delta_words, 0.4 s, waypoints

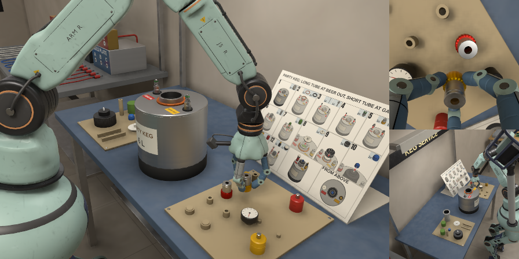R 135 500 723, 0 100 1, 54 -1 84, 25, tips 0 -20 146, 18 11 146, -18 10 147. Base. Camera 556, 0 43 90, 100 -1 0

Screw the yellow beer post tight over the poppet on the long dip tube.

R left 37 up 82 away 35 ccw 29 close 15t500509496i487492493m512494495 B500500500
